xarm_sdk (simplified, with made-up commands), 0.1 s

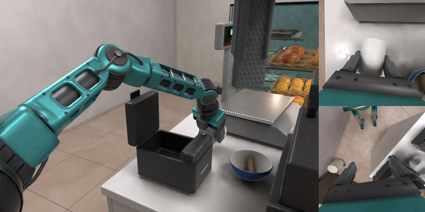R 347 20 417, 0 0 -100, 0 100 0, 94. L 565 600 66, 31 37 -88, 53 -83 -17, 65. Camera 220 -126 472, 20 91 -36, 97 -23 -3
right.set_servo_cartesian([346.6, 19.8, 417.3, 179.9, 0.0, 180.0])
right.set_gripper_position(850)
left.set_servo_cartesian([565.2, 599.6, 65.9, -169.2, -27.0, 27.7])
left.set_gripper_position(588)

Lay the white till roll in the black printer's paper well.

right.set_servo_cartesian([346.0, 19.6, 417.5, 179.9, 0.0, 180.0])
left.set_servo_cartesian([539.8, 597.7, 107.9, -170.5, -27.1, 30.8])
left.set_gripper_position(521)
